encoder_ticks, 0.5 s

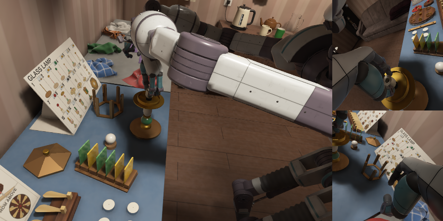R joints 82 62 -37 81 94 -76 -35, 774 -491 968, -4 3 -100, 71 70 0, 16, tips 24 33 134, 25 83 136, 9 54 93. L joints 127 -8 -104 65 117 -115 -162, 658 -190 974, -4 -2 -100, 58 -81 -1, 26, tips 23 -33 153, 34 -81 154, 9 -79 154. Torso joints 408. Base. Camera 618 588 1481, -4 -79 -61, -99 -6 14
2980,2758,1627,2975,3113,1179,1655,16,24,33,134,25,83,136,9,54,93,3497,1955,866,2788,3380,739,202,26,23,-33,153,34,-81,154,9,-79,154,408,0,0,2048

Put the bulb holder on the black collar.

2980,2759,1627,2976,3113,1179,1656,16,24,33,133,25,83,136,9,54,93,3455,2064,925,2807,3561,958,768,32,23,-30,153,34,-84,154,9,-84,154,408,0,0,2048
